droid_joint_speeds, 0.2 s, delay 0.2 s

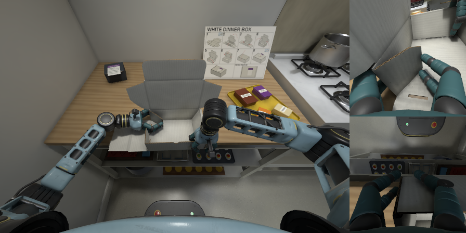R joints 60 44 -76 124 68 -96 -15, 362 -116 864, 1 0 -100, -3 100 0, 23, tips 18 -20 131, 19 19 131, -19 27 131, -19 -24 131. L joints 13 35 -24 95 104 -54 3, 495 79 876, 27 -92 -28, -95 -22 -21, 46, tips 19 31 131, 19 -31 131, -19 -31 131, -19 31 131. Torso joints 679. Base. Head 0 52. Camera 126 0 1372, 61 0 -79, 0 -100 0

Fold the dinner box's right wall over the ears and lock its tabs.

[0.02, 0.06, 0.04, 0.03, 0.05, -0.02, -0.03, 1.00, 0.000, 0.052, -0.024, 0.000, -0.068, -0.034, 0.000, -0.087, -0.030, 0.000, 0.095, -0.029, 0.00, 0.00, 0.00, 0.00, 0.00, 0.00, 0.00, 0.62, 0.000, 0.000, 0.000, 0.000, 0.000, 0.000, 0.000, 0.000, 0.000, 0.000, 0.000, 0.000, 0.000, 0.000, 0.000, 0.00, 0.00, 0.00]
